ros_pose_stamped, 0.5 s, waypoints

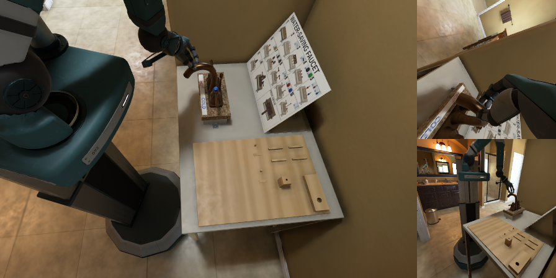R 219 418 237, 48 12 -87, -24 97 0, 12, tips 15 32 124, 24 59 125, 6 60 125. Base. Camera 408 -139 772, -10 46 -88, 97 26 2
pose: {position: {x: 0.2193, y: 0.4175, z: 0.2373}, orientation: {x: -0.120, y: 0.959, z: 0.030, w: 0.255}}
gripper: {position: 0.0123}
thumb: {thumb_x: 0.0150, thumb_y: 0.0321, thumb_z: 0.1242}
index: {index_x: 0.0240, index_y: 0.0590, index_z: 0.1254}
middle: {middle_x: 0.0059, middle_y: 0.0598, middle_z: 0.1247}
base: {forward: 0.0000, left: 0.0000, turn_left: 0.000}

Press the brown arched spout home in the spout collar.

pose: {position: {x: 0.2236, y: 0.4201, z: 0.2307}, orientation: {x: -0.115, y: 0.959, z: 0.028, w: 0.256}}
gripper: {position: 0.0000}
thumb: {thumb_x: 0.0158, thumb_y: 0.0381, thumb_z: 0.1225}
index: {index_x: 0.0233, index_y: 0.0566, index_z: 0.1245}
middle: {middle_x: 0.0067, middle_y: 0.0585, middle_z: 0.1244}
